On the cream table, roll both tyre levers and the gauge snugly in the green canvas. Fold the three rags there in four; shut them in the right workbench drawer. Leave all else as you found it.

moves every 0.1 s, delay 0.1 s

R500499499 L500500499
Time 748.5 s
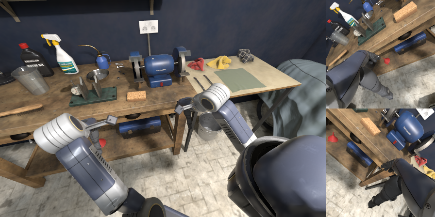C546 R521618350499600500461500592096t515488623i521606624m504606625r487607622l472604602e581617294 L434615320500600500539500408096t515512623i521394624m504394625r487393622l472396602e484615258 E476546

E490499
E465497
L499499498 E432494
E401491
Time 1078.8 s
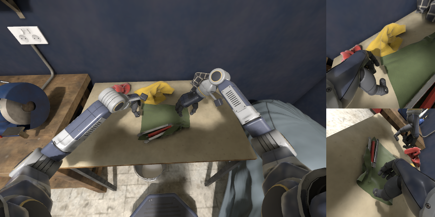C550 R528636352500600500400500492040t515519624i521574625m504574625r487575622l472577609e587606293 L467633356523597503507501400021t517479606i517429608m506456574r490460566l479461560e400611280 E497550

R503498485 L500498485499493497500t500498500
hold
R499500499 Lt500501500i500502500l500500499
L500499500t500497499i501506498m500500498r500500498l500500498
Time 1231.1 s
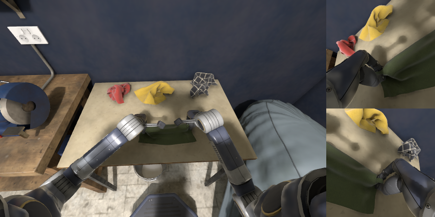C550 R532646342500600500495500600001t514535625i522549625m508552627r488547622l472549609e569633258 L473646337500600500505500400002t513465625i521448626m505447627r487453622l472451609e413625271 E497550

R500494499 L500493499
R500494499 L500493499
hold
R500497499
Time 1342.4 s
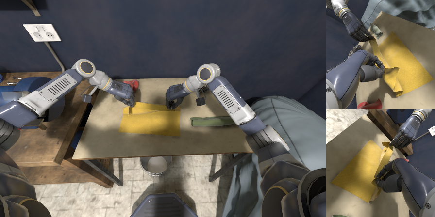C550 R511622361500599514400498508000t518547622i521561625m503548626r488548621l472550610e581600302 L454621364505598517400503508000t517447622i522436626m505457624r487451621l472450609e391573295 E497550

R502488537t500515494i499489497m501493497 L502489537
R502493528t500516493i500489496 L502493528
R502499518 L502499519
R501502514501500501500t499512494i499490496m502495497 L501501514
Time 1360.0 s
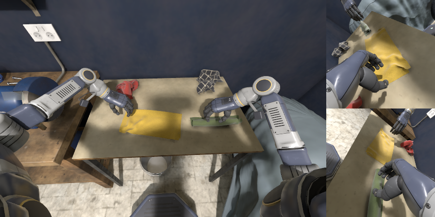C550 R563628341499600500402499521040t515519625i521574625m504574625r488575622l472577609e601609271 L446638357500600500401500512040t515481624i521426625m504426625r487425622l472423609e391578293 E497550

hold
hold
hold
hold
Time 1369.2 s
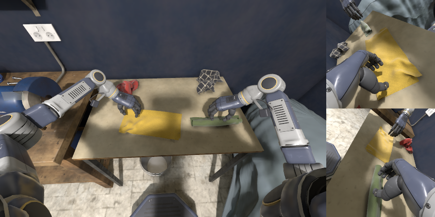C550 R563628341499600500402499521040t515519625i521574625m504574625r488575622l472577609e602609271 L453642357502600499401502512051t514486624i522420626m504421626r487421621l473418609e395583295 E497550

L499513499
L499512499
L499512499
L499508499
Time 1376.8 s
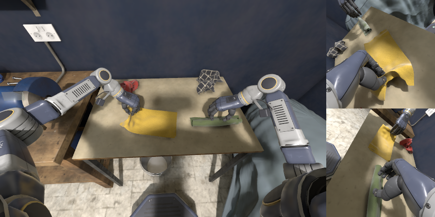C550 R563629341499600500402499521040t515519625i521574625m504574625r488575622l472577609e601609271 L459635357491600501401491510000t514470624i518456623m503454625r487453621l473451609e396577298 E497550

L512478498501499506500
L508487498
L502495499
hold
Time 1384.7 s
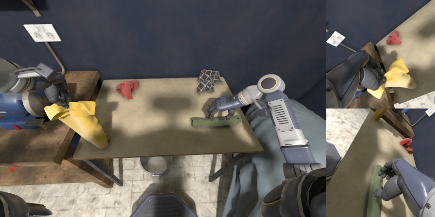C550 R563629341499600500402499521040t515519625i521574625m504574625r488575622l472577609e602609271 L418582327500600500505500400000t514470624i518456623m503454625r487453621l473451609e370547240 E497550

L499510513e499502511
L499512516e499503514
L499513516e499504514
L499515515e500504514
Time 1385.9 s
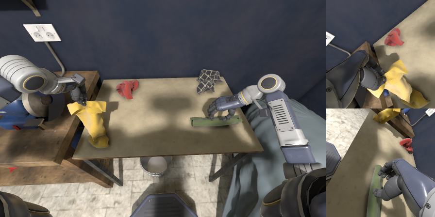C550 R563628341499600500402499521040t515519625i521574625m504574625r488575622l472577609e602609271 L416604348500600500505500400000t514470624i518456623m503454625r487453621l473451609e370555258 E497550

L499519517e502510514
L499520517e504511516
L499519517e504510515
L499518517
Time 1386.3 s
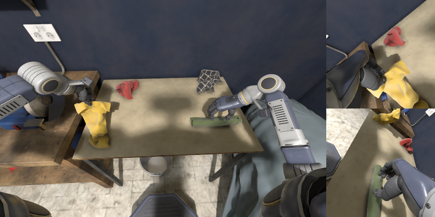C550 R563628341499600500402499521040t515519625i521574625m504574625r488575622l472577609e602609272 L416611355500600500505500400000t514470624i518456623m503454625r487453621l473451609e372559265 E497550

L499518517
L499519517
L499518516
L499511509
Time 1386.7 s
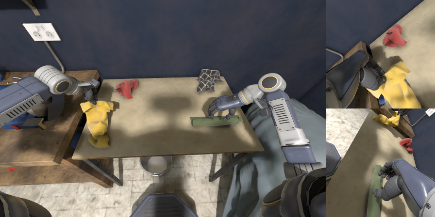C550 R563628341499600500402499521040t515519625i521574625m504574625r488575622l472577609e602608272 L416619363500600500505500400000t514470624i518456623m503454625r487453621l473451609e374564271 E497550

L500503502
hold
hold
Lt503480494
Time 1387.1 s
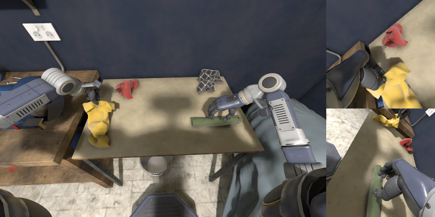C550 R563628341499600500402499521040t515519625i521574625m504574625r488575622l472577609e602608271 L416621365500600500505500400000t514470624i518456623m503454625r487453621l473451609e374565272 E497550

hold
hold
hold
L500496499
L501483503
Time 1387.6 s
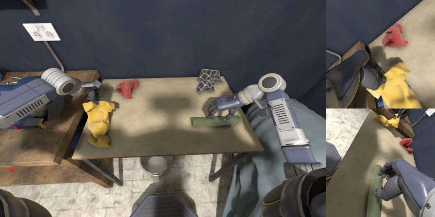C550 R563628341499600500402499521040t515519625i521574625m504574625r488575622l472577609e602608271 L416621365500600500505500400000t514470624i518456623m503454625r487453621l473451609e374565272 E497550

L501470507e503484509
L502464509e505479510
L502463509e506481511
L502463509e506484510
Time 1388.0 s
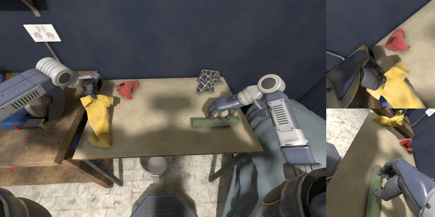C550 R563628341499600500402499521040t515519625i521574625m504574625r488575622l472577609e602609271 L416607369500600500505500400000t514470624i518455623m503454625r487453621l473451609e376558275 E497550

L501463510e507483511
L501468513e509486514
L502473517e511490517
L502476519e513491519
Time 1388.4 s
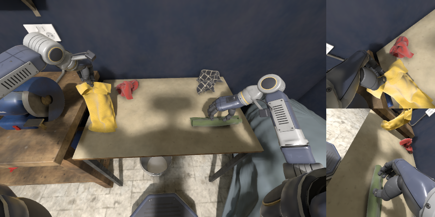C550 R563629341499600500402499521040t515519625i521574625m504574625r488575622l472577609e602609271 L417595374500600500505500400000t514470624i518455623m503454625r487453621l473451609e380552280 E497550

L501476519e514490519
L502475519e515488518
L502474519e516495520
L502475518e517502522
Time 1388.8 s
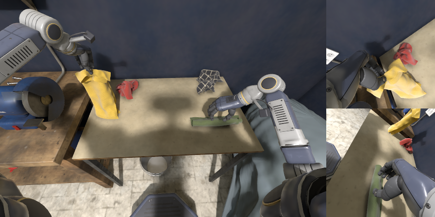C550 R563628341499600500402499521040t515519625i521574625m504574625r488575622l472577609e602609271 L418584383500600500505500400000t514470624i518455623m503454625r487453621l473451609e386548288 E497550

L501478517e517498519
L501486510
hold
hold
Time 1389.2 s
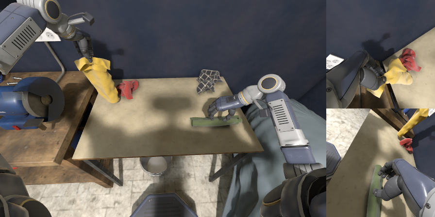C550 R563629341499600500402499521040t515519625i521574625m504574625r488575622l472577609e601609271 L418577389500600500505500400000t514470624i518455623m503454625r487453621l473451609e390547293 E497550

hold
hold
hold
hold
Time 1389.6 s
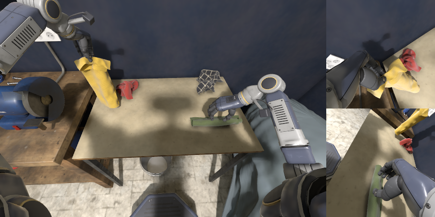C550 R563628341499600500402499521040t515519625i521574625m504574625r488575622l472577609e602609271 L418577389500600500505500400000t514470624i518455623m503454625r487453621l473451609e390547293 E497550

L500499499
hold
hold
hold
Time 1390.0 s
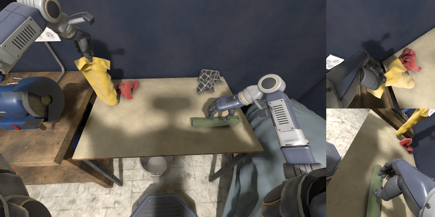C550 R563628341499600500402499521040t515519625i521574625m504574625r488575622l472577609e602609271 L418577389500600500505500400000t514470624i518455623m503454625r487453621l473451609e390547293 E497550

hold
hold
hold
hold
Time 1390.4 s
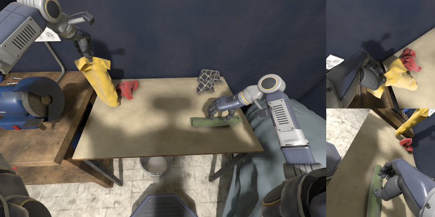C550 R563628341499600500402499521040t515519625i521574625m504574625r488575622l472577609e601609271 L418577389500600500505500400000t514470624i518455623m503454625r487453621l473451609e390547293 E497550

hold
L500507495
L500514491
L500517490
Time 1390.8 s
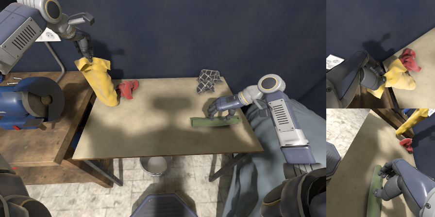C550 R563628341499600500402499521040t515519625i521574625m504574625r488575622l472577609e601609271 L418579388500600500505500400000t514470624i518455623m503454625r487453621l473451609e388549291 E497550

L499516490
L501518486
L501519483
L501520482e489509487
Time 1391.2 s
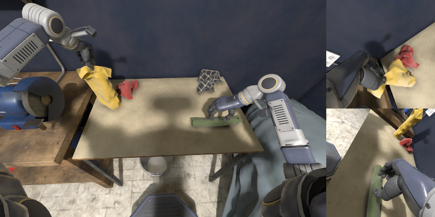C550 R563628341499600500402499521040t515519625i521574625m504574625r488575622l472577609e601609271 L418588382500600500505500400000t514470624i518455623m503454625r487453621l473451609e384553287 E497550

L501519482e490507487
L501520482e491508488
L501520482
L501520482499500499500
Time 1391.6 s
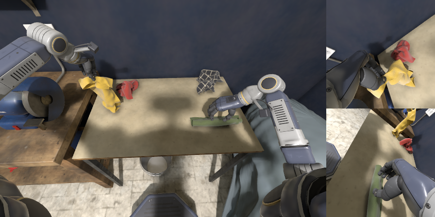C550 R563629341499600500402499521040t515519625i521574625m504574625r488575622l472577609e601609271 L419596376500600500505500400000t514470624i518455623m503454625r487453621l473451609e379557281 E497550

L501519482
L501519482
L501520481
L501521479e494508487
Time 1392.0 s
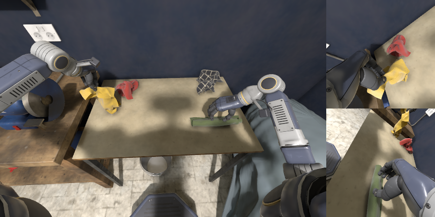C550 R563629341499600500402499521040t515519625i521574625m504574625r488575622l472577609e601609271 L419606367500600499505499400000t514470624i518455623m503454625r487453621l473451609e376562275 E497550

L502520478e492507483
L501520476
L501521476
L502521477
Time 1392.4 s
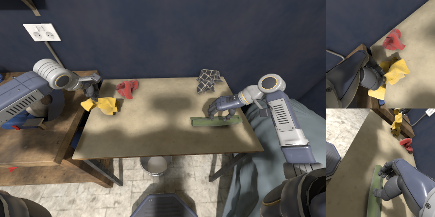C550 R563628341499600500402499521040t515519625i521574625m504574625r488575622l472577609e602609271 L420615358501600500505500400000t514470624i518455623m503454625r487453621l473451609e373566268 E497550

L502521477
L501521476e496509483
L501521476
L502521476
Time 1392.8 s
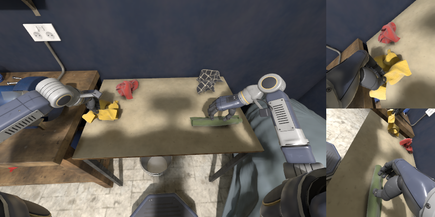C550 R563628341499600500402499521040t515519625i521574625m504574625r488575622l472577609e602609271 L420625348500600500505500400000t514470624i518455623m503454625r487453621l473451609e371571260 E497550

L502519478
L501511487
L500504495
hold
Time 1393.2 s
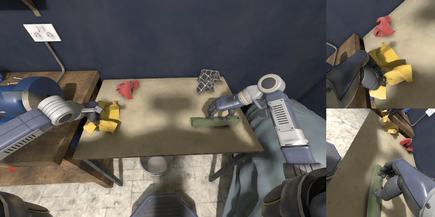C550 R563628341499600500402499521040t515519625i521574625m504574625r488575622l472577609e602609271 L421631342501600500505500400000t514470624i518455623m503454625r487453621l473451609e370575255 E497550

hold
hold
hold
hold
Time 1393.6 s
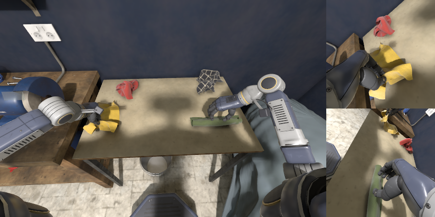C550 R563628341499600500402499521040t515519625i521574625m504574625r488575622l472577609e602609271 L420631342501600499505499400000t514470624i518455623m503454625r487453621l473451609e370575255 E497550

hold
hold
hold
L500500497
L501506489
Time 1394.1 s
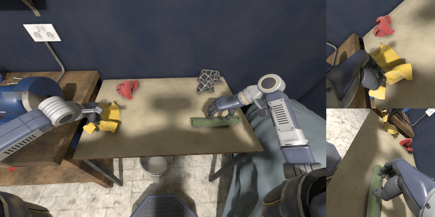C550 R563628341499600500402499521040t515519625i521574625m504574625r488575622l472577609e602609271 L420631341500600499505499400000t514470624i518455623m503454625r487453621l473451609e370575255 E497550

L502512481
L502514477
L502514477e500507482
L503515477e500507481
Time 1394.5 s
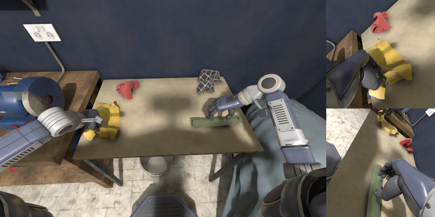C550 R563628341499600500402499521040t515519625i521574625m504574625r488575622l472577609e602609271 L421637332500600500505500400000t514470624i518455623m503454625r487453621l473451609e370579247 E497550

L503514477e501508480
L503512478e502508481
L503510479e502507481
L503510479e503507481
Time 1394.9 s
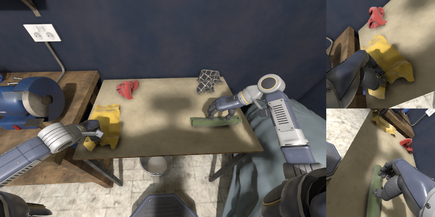C550 R563629341499600500402499521040t515519625i521574625m504574625r488575622l472577609e602609271 L422642323501600500505500400000t514470624i518455623m503454625r487453621l473451609e371583238 E497550

L502509481e503506482
L502505488e502504490
Le500500498
L500500499
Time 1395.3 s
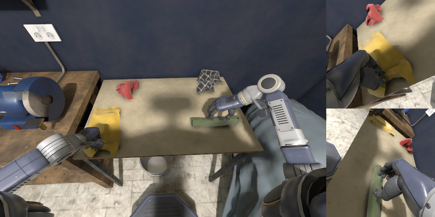C550 R563629341499600500402499521040t515519625i521574625m504574625r488575622l472577609e601609272 L423645318501600500505500400000t514470624i518455623m503454625r487453621l473451609e372584233 E497550

hold
hold
hold
R481499503500501500500
R462499507
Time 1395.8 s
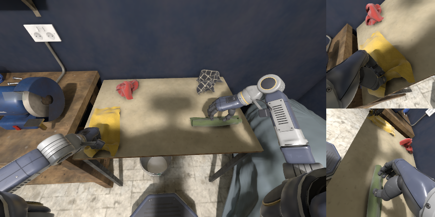C550 R560629342499600500402499521040t515519625i521574625m504574625r488575622l472577609e600609273 L423645318500600499505499400000t514470624i518455623m503454625r487453621l473451609e372584233 E497550

R455499508500501499500
R456499508
R456499507500501500500e489499519
R456499507501502501500e489497520
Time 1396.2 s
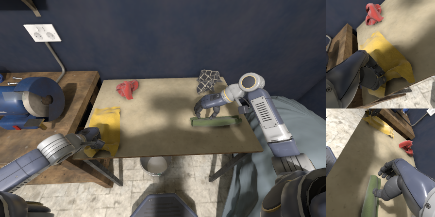C550 R541629346500600499403500523040t515519625i521574625m504574625r488575622l472577609e595609281 L423645318500600499505499400000t514470624i518455623m503454625r487453621l473451609e372584233 E497550

R456499508
R456499508501501500500
R456499508500502500500
R457499508
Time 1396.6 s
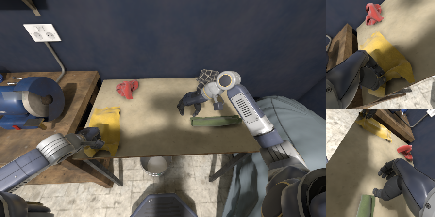C550 R523628350500600500403500524040t515519625i521574625m504574625r488575622l472577609e588608291 L423645318500600499505499400000t514470624i518455623m503454625r487453621l473451609e372584233 E497550

R457499508
R457499507501501501500e479493520
R457504508503504506500e481502510
R457509508505505511500e482513500
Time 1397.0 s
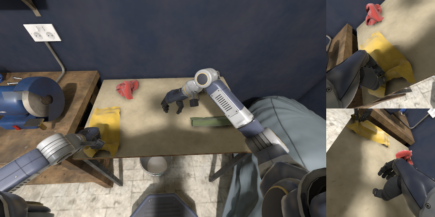C550 R504628354499600500404499527040t515519625i521574625m504574625r488575622l472577609e579606299 L423645318500600499505499400000t514470624i518455623m503454625r487453621l473451609e372584233 E497550

R457512508505506514500e481518495
R457511508505506515500
R457511508506506514500
R457512508506506514500
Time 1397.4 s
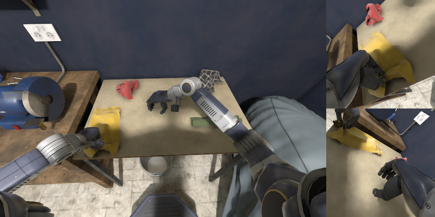C550 R484633358480598508409478534040t515519625i521574625m504574625r488575622l472577609e571613297 L423645318500600499505499400000t514470624i518455623m503454625r487453621l473451609e372584233 E497550

R457512508506506514500
R460511507505505513500
R476507504504503509500
R493503501
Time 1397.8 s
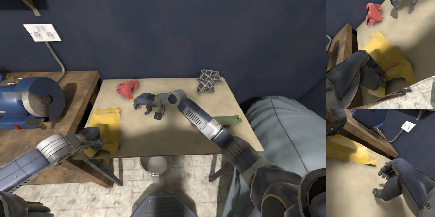C550 R465638362463591517417459538040t515519625i521574625m504574625r488575622l472577609e562618295 L423645318501600499505499400000t514470624i518455623m503454625r487453621l473451609e372584233 E497550

R502499500501501501500
R502499499
hold
hold
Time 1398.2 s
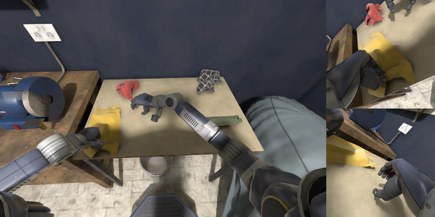C550 R465638363462591518418458539040t515519625i521574625m504574625r488575622l472577609e562619294 L423645318501600499505499400000t514470624i518455623m503454625r487453621l473451609e372584233 E497550

hold
hold
R503499499
hold
hold
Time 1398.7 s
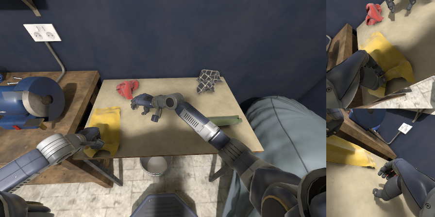C550 R465638363462591518418458539040t515519625i521574625m504574625r488575622l472577609e562619294 L423645318501600499505499400000t514470624i518455623m503454625r487453621l473451609e372584233 E497550

hold
L500484505
L500468510
L501462512e493476519
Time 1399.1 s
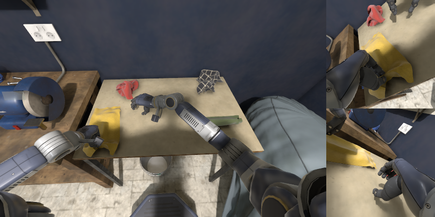C550 R465638363462591518418458539040t515519625i521574625m504574625r488575622l472577609e562619294 L423638321501600499505499400000t514470624i518455623m503454625r487453621l473451609e371580236 E497550

L501463512e493475517
L500463512e495476516
L500463513e497478517
L500465518e497479519
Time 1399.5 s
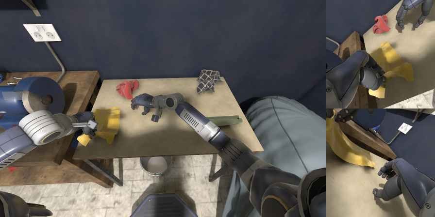C550 R465638363462591518418458539040t515519625i521574625m504574625r488575622l472577609e562619294 L423622326501600499505499400000t514470624i518455623m503454625r487453621l473451609e369570243 E497550

L499468523e500482524
Re501499500 L499470525e501482524
L499470525
R501499499 L499469524
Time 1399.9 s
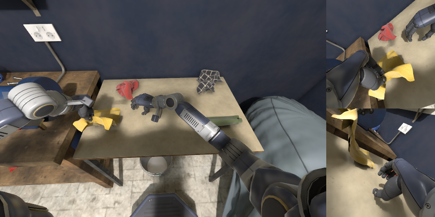C550 R465638363462591518418458539040t515519625i521574625m504574625r488575622l472577609e562619294 L422609337501600499505499400000t514470624i518455623m503454625r487453621l473451609e369562253 E497550

L499469524501500500500
L499470524
L498471525e507483522
L498475529e508486524
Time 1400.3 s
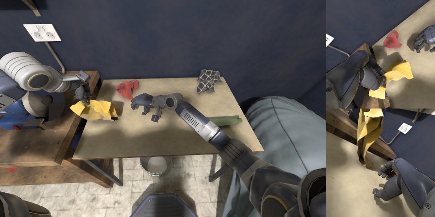C550 R465638363462591518418458539040t515519625i521574625m504574625r488575622l472577609e562619294 L421596348501600500505499400000t514470624i518455623m503454625r487453621l473451609e372555262 E497550

L499480533e510489527
L499482535
L498483535
L498483535
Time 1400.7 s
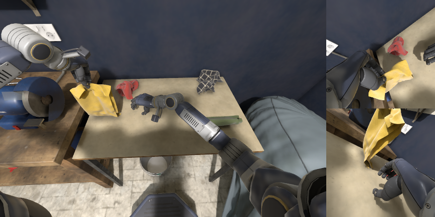C550 R465638362462591518418458539040t515519625i521574625m504574625r488575622l472577609e562619294 L420587366501600499505499400000t514470624i518455623m503454625r487453621l473451609e376551274 E497550

L498482535501500501500
L499482535e519502532
L499483535
L498484534
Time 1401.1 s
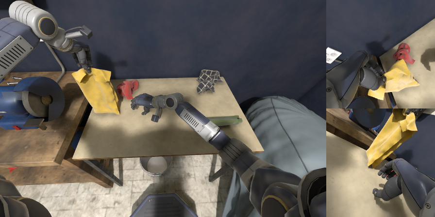C550 R465638362462591518418458539040t515519625i521574625m504574625r488575622l472577609e562619294 L419581380500600499505499400000t514470624i518455623m503454625r487453621l473451609e384551287 E497550

L498483532
L500489519
L501496505
hold
